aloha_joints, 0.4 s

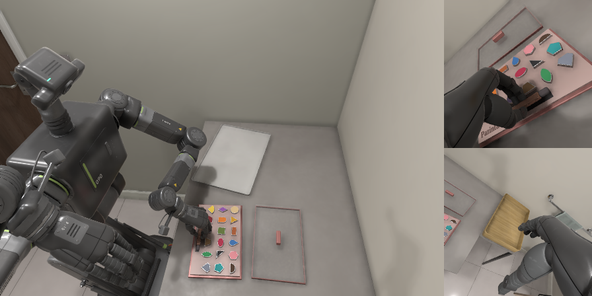R joints 126 74 -66 116 -81 110 -137, 313 -340 498, 0 0 -100, 100 0 0, 96, tips 15 -12 123, 21 106 124, 4 106 125, -13 107 122, -28 104 102. L joints 53 14 -88 113 16 -104 97, 362 -20 39, 0 0 -100, -99 -14 0, 8, tips 15 -35 124, 24 -58 125, 7 -58 125, -10 -42 56, -22 -42 51. Torso joints 346. Base. Camera 590 -538 1019, -17 70 -70, 98 19 -4
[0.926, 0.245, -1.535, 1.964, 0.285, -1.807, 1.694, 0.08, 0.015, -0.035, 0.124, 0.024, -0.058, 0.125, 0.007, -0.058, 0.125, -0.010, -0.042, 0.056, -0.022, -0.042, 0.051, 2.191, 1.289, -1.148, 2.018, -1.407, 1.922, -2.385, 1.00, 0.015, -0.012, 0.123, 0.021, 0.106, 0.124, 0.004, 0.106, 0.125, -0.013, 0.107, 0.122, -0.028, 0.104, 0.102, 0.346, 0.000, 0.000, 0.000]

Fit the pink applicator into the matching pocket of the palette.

[0.921, 0.252, -1.539, 1.978, 0.280, -1.814, 1.699, 0.00, 0.016, -0.043, 0.121, 0.023, -0.053, 0.124, 0.006, -0.054, 0.124, -0.011, -0.043, 0.056, -0.021, -0.041, 0.051, 2.191, 1.289, -1.148, 2.018, -1.407, 1.923, -2.385, 1.00, 0.015, -0.012, 0.123, 0.021, 0.106, 0.124, 0.004, 0.106, 0.125, -0.013, 0.107, 0.122, -0.028, 0.104, 0.102, 0.346, 0.000, 0.000, 0.000]
